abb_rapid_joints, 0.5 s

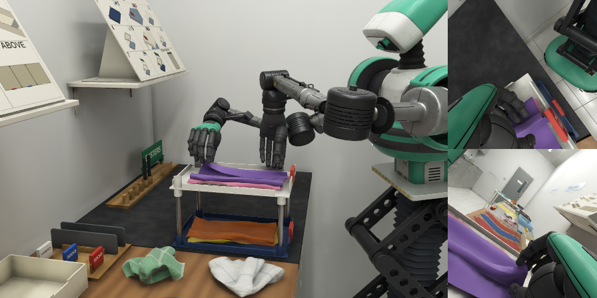R joints 55 26 -35 80 96 -62 -51, 585 -20 212, 14 50 -85, 23 82 52, 27, tips 15 26 124, 21 68 125, 4 68 125, -13 68 121, -27 70 109. L joints 98 27 -84 105 96 -91 -26, 397 33 218, 13 51 -85, 21 83 52, 26, tips 15 -26 124, 21 -67 125, 4 -67 125, -13 -68 121, -28 -70 109. Torso joints 270. Base. Camera 604 1191 556, -5 -97 -25, -100 5 0
T_ROB_R: MoveAbsJ [54.6,25.8,-35.0,79.8,95.6,-62.2,-50.7], vmax, fine, tool0;
T_ROB_R: g_MoveTo 27.3;
T_ROB_R: Set_thumb [14.9,25.8,124.1];
T_ROB_R: Set_index [21.3,68.0,125.3];
T_ROB_R: Set_middle [3.8,68.1,125.5];
T_ROB_R: Set_ring [-12.8,68.5,121.4];
T_ROB_R: Set_little [-27.4,70.3,109.2];
T_ROB_L: MoveAbsJ [97.7,27.3,-84.3,104.9,96.1,-91.0,-26.5], vmax, fine, tool0;
T_ROB_L: g_MoveTo 26.1;
T_ROB_L: Set_thumb [15.0,-26.3,124.1];
T_ROB_L: Set_index [21.2,-67.2,125.1];
T_ROB_L: Set_middle [3.8,-67.5,125.2];
T_ROB_L: Set_ring [-12.8,-67.9,121.2];
T_ROB_L: Set_little [-27.9,-69.8,108.9];
Set_torso [270.4];
Set_base [0.0,0.0,0.0];

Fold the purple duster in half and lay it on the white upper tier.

T_ROB_R: MoveAbsJ [63.4,25.5,-42.2,79.3,87.2,-68.7,-39.8], vmax, fine, tool0;
T_ROB_R: g_MoveTo 36.7;
T_ROB_R: Set_thumb [14.9,21.5,124.1];
T_ROB_R: Set_index [21.3,72.8,125.3];
T_ROB_R: Set_middle [3.8,72.9,125.5];
T_ROB_R: Set_ring [-12.8,72.6,121.4];
T_ROB_R: Set_little [-27.5,74.8,109.2];
T_ROB_L: MoveAbsJ [93.1,34.6,-79.7,105.5,101.6,-83.0,-33.6], vmax, fine, tool0;
T_ROB_L: g_MoveTo 35.5;
T_ROB_L: Set_thumb [14.9,-21.9,124.2];
T_ROB_L: Set_index [21.2,-72.2,125.1];
T_ROB_L: Set_middle [3.8,-71.4,125.2];
T_ROB_L: Set_ring [-12.8,-71.9,121.3];
T_ROB_L: Set_little [-27.9,-74.3,108.9];
